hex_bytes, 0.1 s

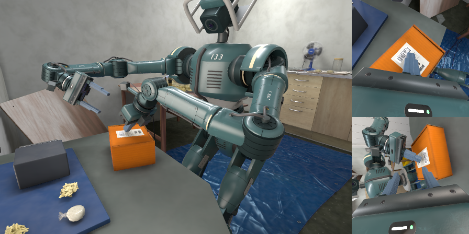R -260 169 687, 87 45 -21, -48 86 -17, 60. L -167 254 658, -52 74 42, 63 0 78, 0. Base. Camera 358, 0 31 95, 100 -1 0

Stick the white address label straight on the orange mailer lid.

80080080080080080074881C7AC833800800800FF6800800800
